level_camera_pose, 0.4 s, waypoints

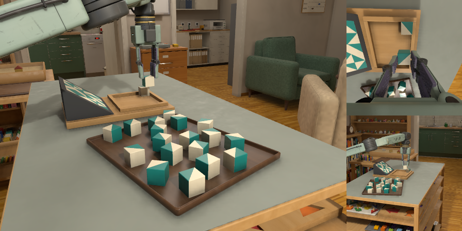R -87 157 890, 0 100 -1, 90 0 43, 31. Base. Camera 272, -1 33 94, 100 2 0
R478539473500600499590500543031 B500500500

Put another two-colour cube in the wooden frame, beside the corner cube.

R476541480500600500591500541028
